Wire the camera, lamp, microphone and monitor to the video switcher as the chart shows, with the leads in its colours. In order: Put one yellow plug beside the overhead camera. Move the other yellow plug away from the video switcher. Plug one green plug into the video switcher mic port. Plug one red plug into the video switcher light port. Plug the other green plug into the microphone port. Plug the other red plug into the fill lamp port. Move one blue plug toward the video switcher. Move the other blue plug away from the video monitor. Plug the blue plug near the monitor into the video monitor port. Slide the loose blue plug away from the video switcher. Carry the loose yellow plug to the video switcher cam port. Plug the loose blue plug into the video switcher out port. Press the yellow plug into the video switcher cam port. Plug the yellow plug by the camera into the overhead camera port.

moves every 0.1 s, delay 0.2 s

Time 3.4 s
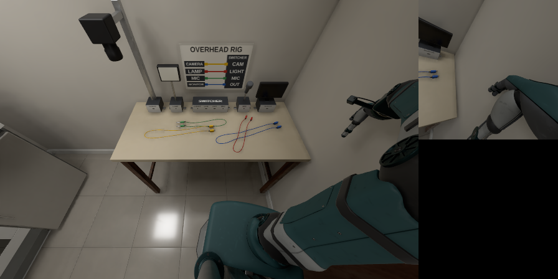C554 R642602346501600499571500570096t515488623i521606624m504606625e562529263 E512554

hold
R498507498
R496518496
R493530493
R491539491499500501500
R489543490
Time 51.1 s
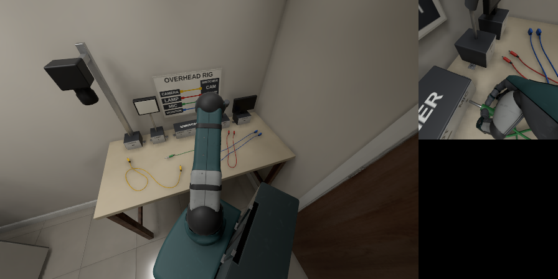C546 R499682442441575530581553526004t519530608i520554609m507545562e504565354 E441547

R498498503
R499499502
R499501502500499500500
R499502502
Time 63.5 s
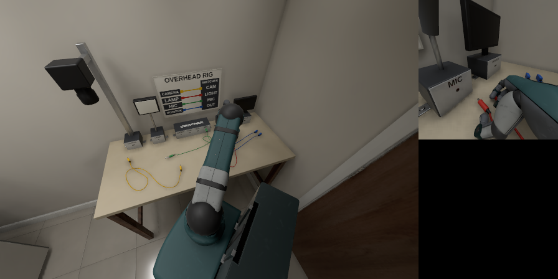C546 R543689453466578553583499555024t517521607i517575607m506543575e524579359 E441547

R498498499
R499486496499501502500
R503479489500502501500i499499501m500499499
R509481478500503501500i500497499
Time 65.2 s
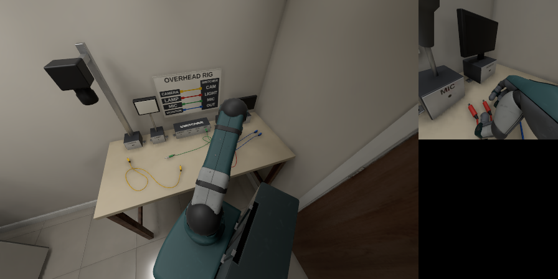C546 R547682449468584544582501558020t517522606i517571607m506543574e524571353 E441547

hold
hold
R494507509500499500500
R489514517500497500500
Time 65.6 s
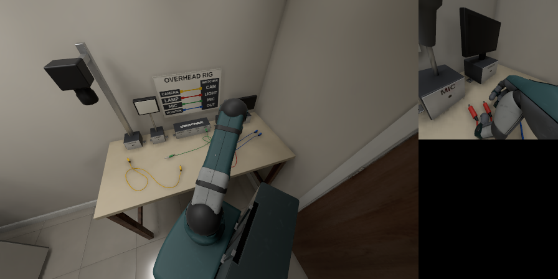C546 R547682449468584544581500558020t517522606i517571607m506543574e525571354 E441547

R489517516
R492515510501498500500
R495513506
R497513504
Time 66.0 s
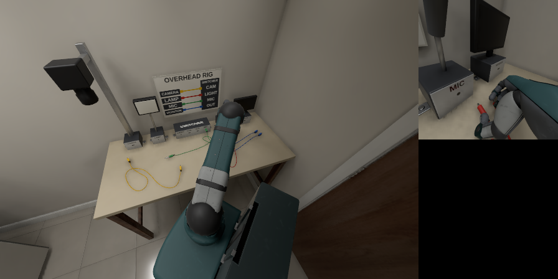C546 R543688455467584543579500561021t517522606i517571607m506543574e523578358 E441547

R498509502
hold
hold
R497505501499500501500
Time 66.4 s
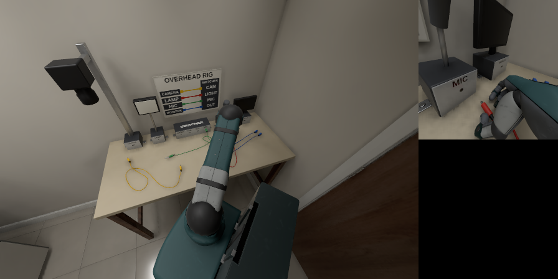C546 R543690456467584544579499561020t517522606i517571607m506543574e523580360 E441547

Rm500501501
hold
Rt501505500i501495500
Rm500500501
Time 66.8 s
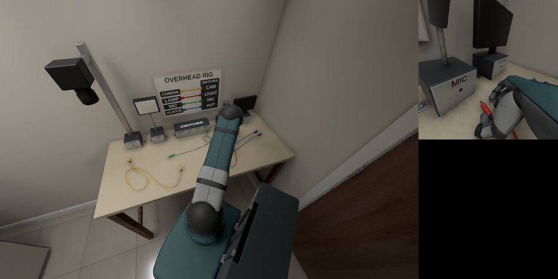C546 R543690456467584543579499561021t517522606i517571607m506543574e524580360 E441547

Ri501495500
Rt500502500i500495500
Ri500495500
Rt500502500i500495500
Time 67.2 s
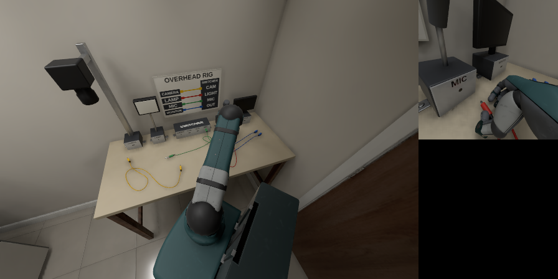C546 R543690456467584543579499561013t517527606i518565607m506543573e524580360 E441547

Rt500503500i500495500
Rt500504500i500495500
Rt500504500i500495500
Rt501504500i501495500
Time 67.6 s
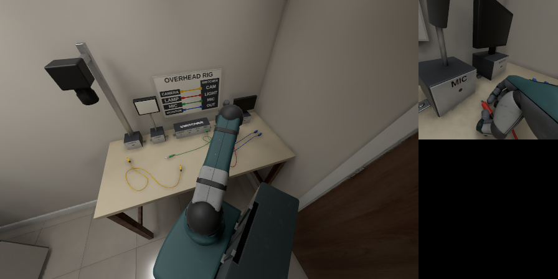C546 R543690456467584543579499561007t517530607i518560608m506543573e524580360 E441547

Rt501502499i501497499
Rt500502498i500498498m500501499
Rt500504498i500496498
Rm500500498
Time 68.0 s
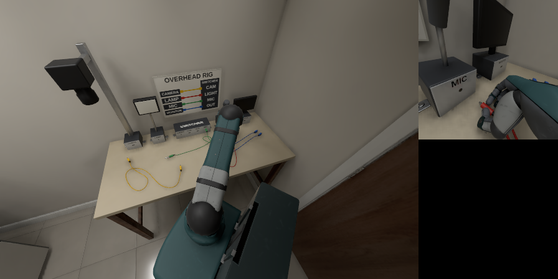C546 R543690456467584543579499561002t518533606i519556607m506543573e524580360 E441547

Ri501495499m500500498
Rt500505498i501495498
Rt500505497i501494498m500500498
Rt500506496i501494497
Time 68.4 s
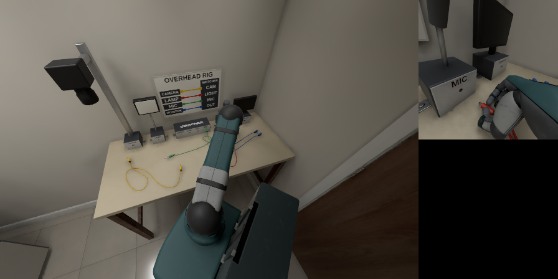C546 R543690456467584543579499561002t518533607i519556607m506544571e523580360 E441547

hold
hold
R498505499t500508496i501492496m501500499
hold
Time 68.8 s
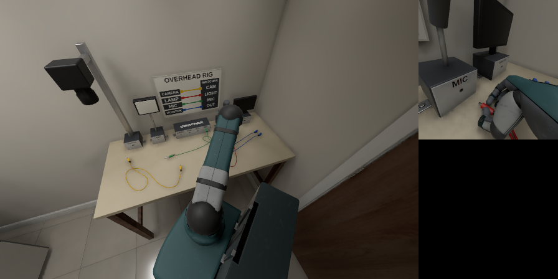C546 R543690456467584543579500561002t518534607i519556607m506544570e523580360 E441547

hold
Rt501509494i502491495m500500498
hold
Rt500511494i502490495
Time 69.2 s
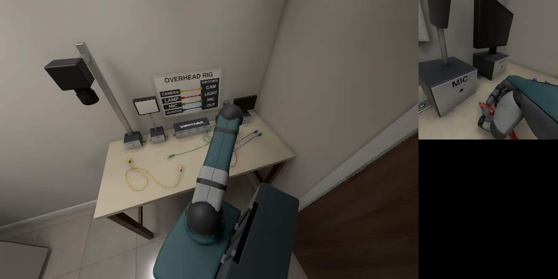C546 R543690456467584543579499561002t518534607i519556607m506544569e523580360 E441547

hold
R498504500498499499500t500506497i501494497
R498503500495496497500t501500500i500499500
R498503499492494496500t500498500i500502500
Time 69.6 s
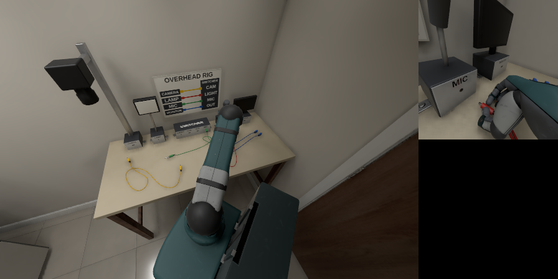C546 R543690456467585541578499563002t519534607i519556607m506544567e523580360 E441547

R498503499492492495500t500495501i500505500m500500501
R499503499493492494500t499494500i499505500
R499503500494492495500t500498500
R499503500496495496500
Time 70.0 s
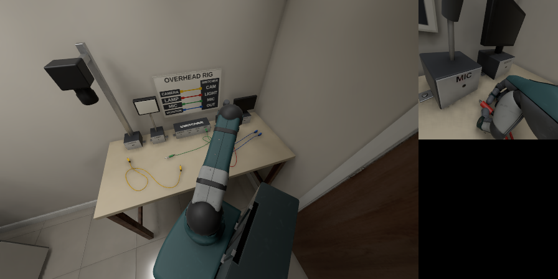C546 R543691455470591530572500570008t519529607i519560607m506544568e523580359 E441547

R499503500498497498500i500501500
hold
hold
hold
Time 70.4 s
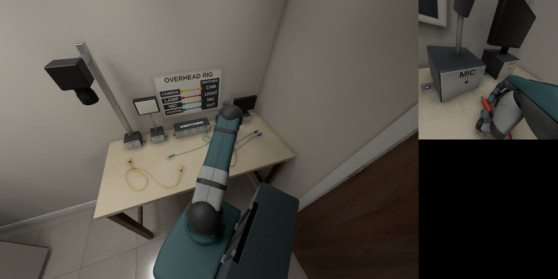C546 R543691455473593525568500574009t519529607i518562607m506544568e523581360 E441547

hold
Rt499506500i500496501m500500506
hold
Ri500495500
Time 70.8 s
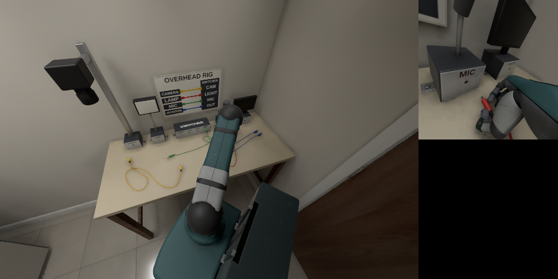C546 R543691455473593525568500574007t519530607i519561608m506544569e523581360 E441547

Rt500501498i500497498
Rt501508494i502490493m500500499
Rt502515490i503485489m500500497
Rt502516491i503485491m500500497
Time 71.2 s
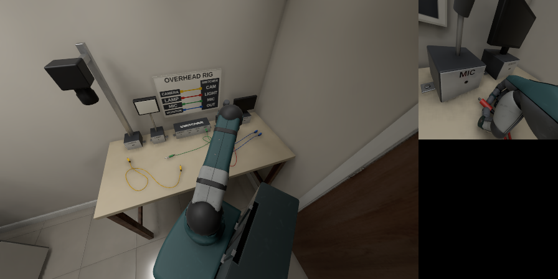C546 R543691455473593525568500574000t518535605i519557606m506543572e523581360 E441547

Rt502518491i503484491m500500497
Rt502518490m500500497
Ri503483489m500500497
Rm500500497
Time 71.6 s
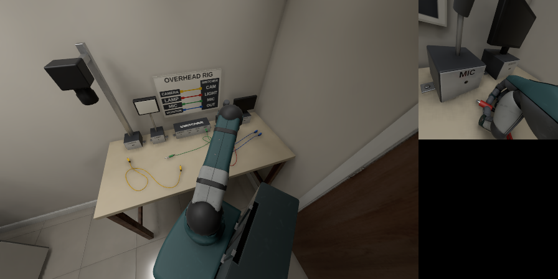C546 R543691455473593525568500574000t518536606i519557607m506544568e523581360 E441547

hold
Rm500500497
hold
hold
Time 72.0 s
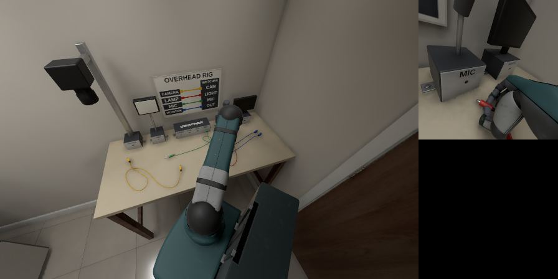C546 R543691455473593525568500574000t518536606i519557608m506544565e523581360 E441547

Rm500501499
hold
hold
R499500499
R500489495500501501500
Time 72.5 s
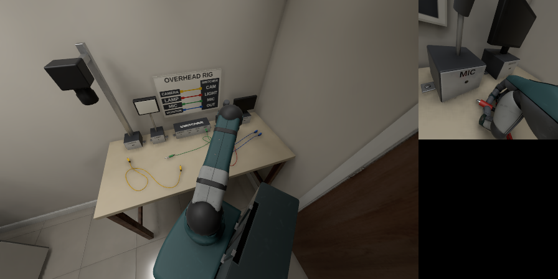C546 R543691455473593525568500574000t518536606i519557608m506545563e523581360 E441547

R501478489500502501500
R501470481499503502500t502515491i503484489
R499470474499505504500t502511494i502487492m500501499
R495475465498508507500t502507496i502491494
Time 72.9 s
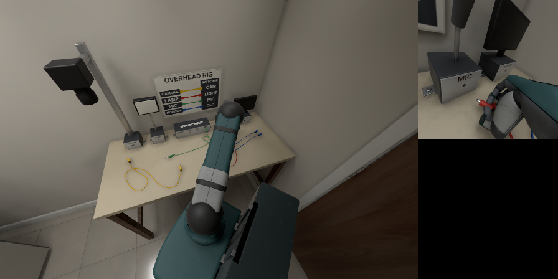C546 R543684451472592526570501572000t518536606i519557608m506545563e523573355 E441547

R490481458497510509500t502509495i502489493
R484484454497511511500t502511494i501487492
R479487455497512511500t502514492i499486490
R470491461496510512500t503516490i498485489
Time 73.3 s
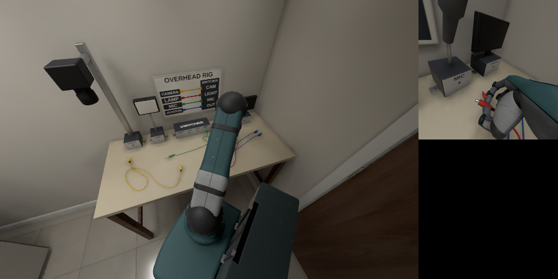C546 R540674434464589528578512561000t518535606i524556608m506546562e520558345 E441547

R461495469496508511500t503518489i502484488
R455498476496506511500
R452500481495504510500
R450501483495503509500
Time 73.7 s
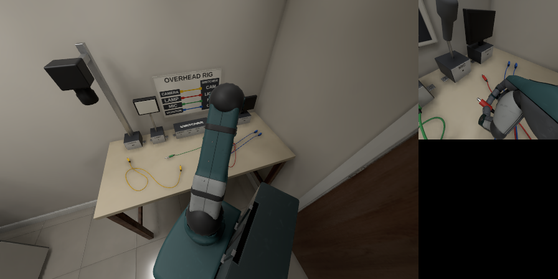C546 R525671419454584529582528550000t518536606i519556607m506546562e514549337 E441547

R449500484495503509500
R449500483495503509500
R449500484494503508500
R448501487494502507500
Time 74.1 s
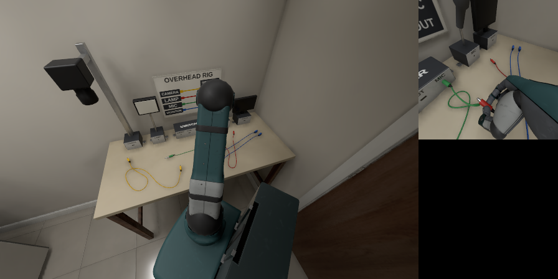C546 R504671411445579526580541543000t518536606i519556607m506546562e506546334 E441547

R447502490494502507500
R447504496494502506500
R447505501494502505500
R446507505493502505500
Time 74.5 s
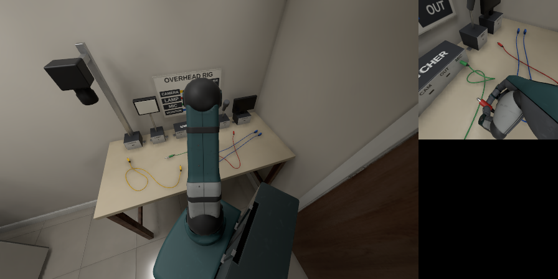C546 R482672407438576521577553536000t519536606i519556607m506546562e497545333 E441547

R448507508493502504500
R455509512495502503500
R465511517497502502500
R477513521
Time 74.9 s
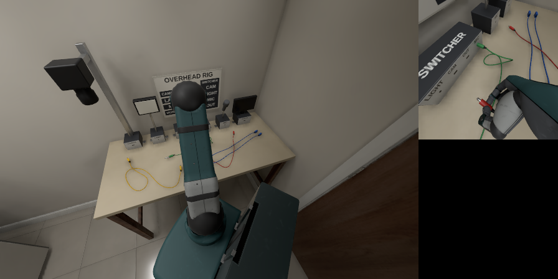C546 R460676411434574516574561528000t518536606i519556607m506546562e488550338 E441547

R487513521
R494508513500500500500
Rt502515491i503485489
Rt502514493i503486491
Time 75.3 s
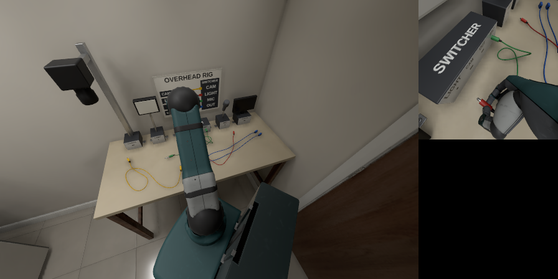C546 R455680417434573515574562526000t519536606i519556607m506546562e484557344 E441547

Rt502509496i502490494
Rt501506498i501492495
hold
R500500500t501507497
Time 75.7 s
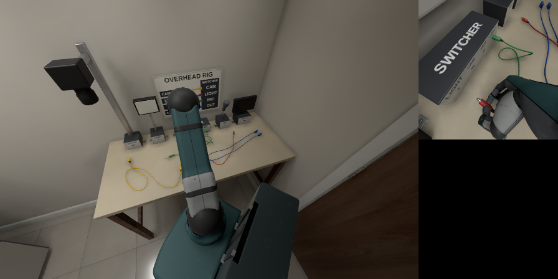C546 R455680417434573515574562527000t519535606i520556608m506546562e484557344 E441547

hold
R500500501500499500500
R499501506498497498500
R497503512496495497500
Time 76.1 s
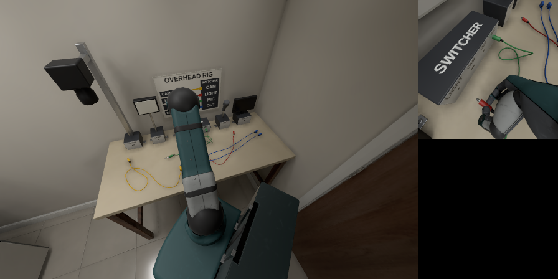C546 R455680418434573515574561527001t519535606i519556608m506546562e484557344 E441547

R496504517494494497500
R495504518493493496500
R496503516494494497500t501508496i502492494m500499501
R497502513496495498500t501510495i502490493
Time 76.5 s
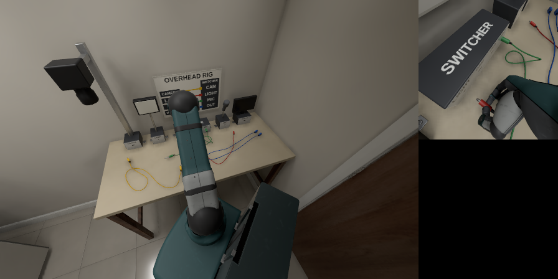C546 R453682423437577503575560528001t519535606i519556608m506546562e483563349 E441547

R497501510t501512494i502488492
R498501507t501508496i502491494m500500499
R498500504t500507497i501492495
Rt501507497
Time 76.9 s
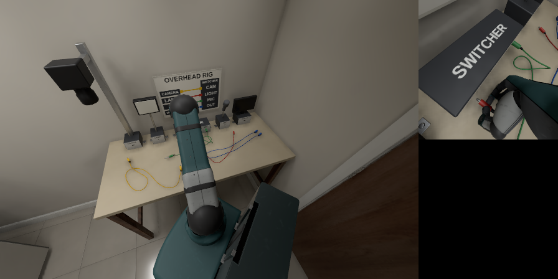C546 R452683428438579497575560530000t519535606i521556608m506545563e482567352 E441547

hold
hold
R501500501
R502500502
R501500502
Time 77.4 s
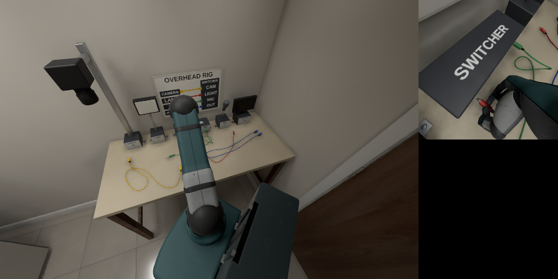C546 R452683428438578498575560530000t519535606i519556608m506545562e482568352 E441547

R500500502
R499501502
hold
R500499501
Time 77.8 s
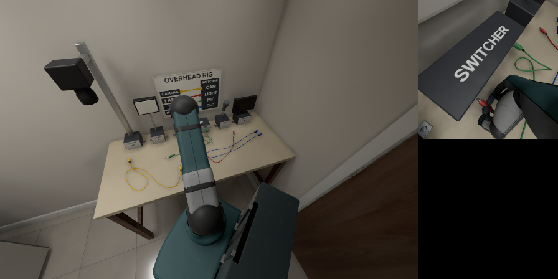C546 R452683429438579498575560530000t519535606i519556608m506545562e482568353 E441547

R500497502
R499499502
R499502502
R499501502
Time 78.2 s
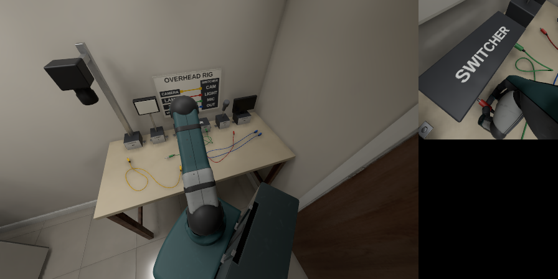C546 R452682430438579498575560530000t519535606i519556608m506545562e482569353 E441547

R500498502t501509496i502491493m500500501
R500499502t502511495i503489492
R499501503t502513494i503487491
Rt502515492i503486490
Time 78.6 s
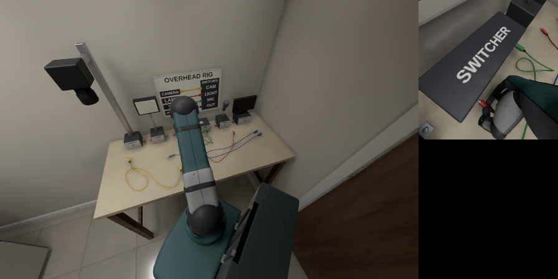C546 R451682430438579498575560530000t518535606i519556607m506545562e482569353 E441547

Rt503517491i504484489
Rt503518490i504484487
hold
R500500501i504484488
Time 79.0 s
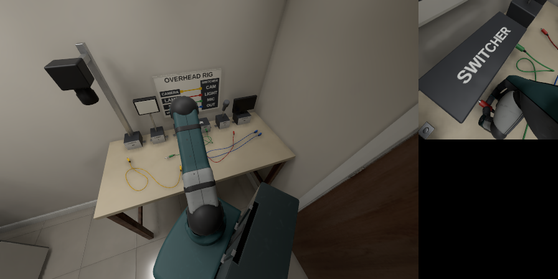C546 R451683430438579498575560530000t518535606i519556607m506545563e482569354 E441547

hold
hold
R499499503
R497499504
R496499506500499500500
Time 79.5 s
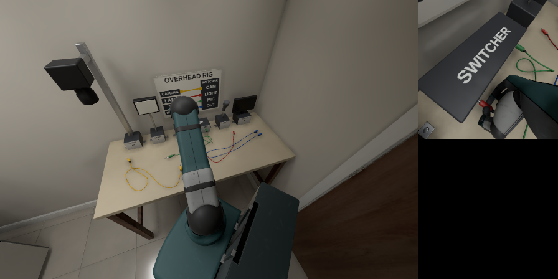C546 R451683430438579498575560530000t518535606i519556607m506545563e482569354 E441547

R497499507
R497499507
R496499508
R496499509
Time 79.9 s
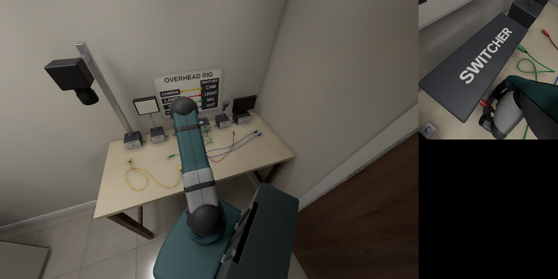C546 R450682431438579497574560530000t517536606i519556608m506545563e481570354 E441547

R496499509
hold
hold
R498499505t503517489i504483488
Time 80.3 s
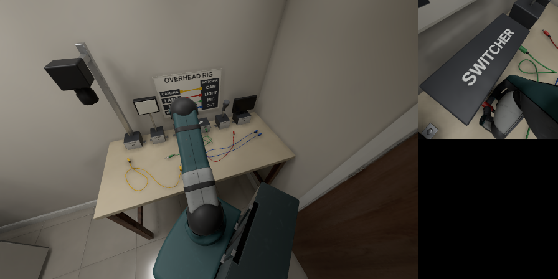C546 R450683433438579497574560530000t517536605i519556608m506545563e481571355 E441547

R499499503
R500499502500500500500
R501500501
hold
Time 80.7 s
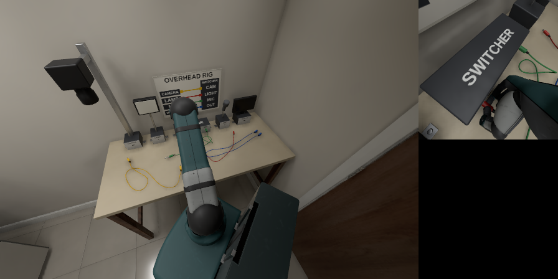C546 R450683432438579497574560530000t517536605i519556608m506545563e481570354 E441547

hold
hold
R500500500
hold
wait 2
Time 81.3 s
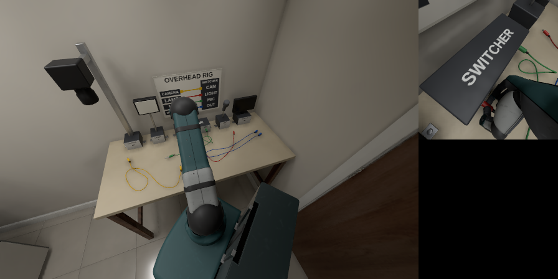C546 R450683432438579497574560530000t517536605i519556608m506545563e481570354 E441547

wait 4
Rt502512493i503488492
R501499501t501504498i501496498
Rt500499500i500501500
Rt500496501i500503500
R500499501t500495502i499507500
R502498500t499483501i498520499m500499505
R508490499500501500500t498485500m500498507
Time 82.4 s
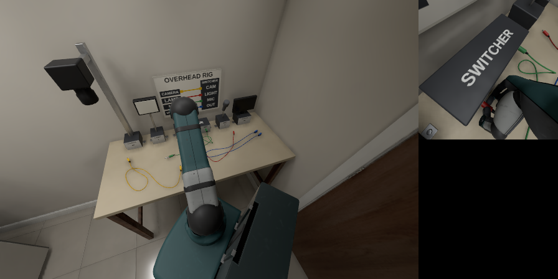C546 R450682432438579497574560530003t517533606i518558608m506545563e481570354 E441547

R515479498500503500500i498512499m500498508
R518470496500504500500t500496499i499503500m500500506
R518465494500503500500m500501504
R514465489502500500500m500501503
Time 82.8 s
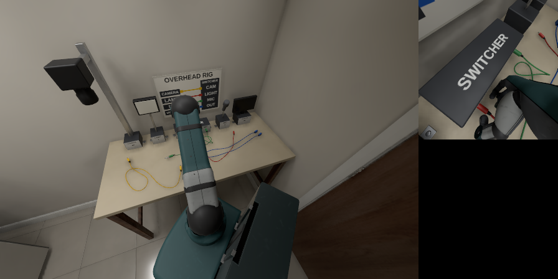C546 R455676432438579499575560528027t515518607i516577607m506543571e485564351 E441547

R509471485505497500500
R502487481509494500500
R496503478511491500500
R494511476513489500500
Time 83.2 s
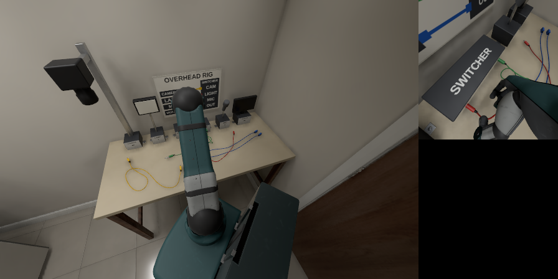C546 R460663427438578503575558532028t516517606i516577607m506544574e488553341 E441547

R494512476514489500500
R494512476514490500500
R493512477514490500500
R493512477514490499500
